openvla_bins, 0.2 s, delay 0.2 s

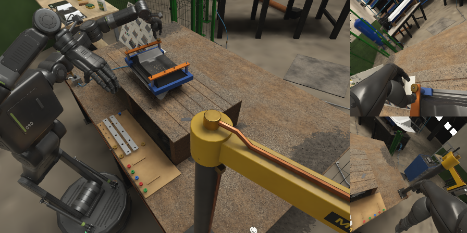R -246 -112 747, 5 69 72, 94 21 -26, 96, tips 15 -12 123, 21 106 124, 4 106 125, -13 107 122, -28 104 102. L -110 -521 1425, 5 68 73, -46 66 -59, 23, tips 15 -20 125, 15 -73 126, 6 -44 74, -10 -40 66, -21 -39 60. Base. Camera 1090, -5 -69 -73

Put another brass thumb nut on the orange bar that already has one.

128 128 128 128 128 128 255 128 128 128 128 128 128 128 128 128 128 128 128 128 128 128 127 142 113 128 134 134 62 128 128 128 128 128 128 128 128 128 128 128 128 128 128 128 128 128 128
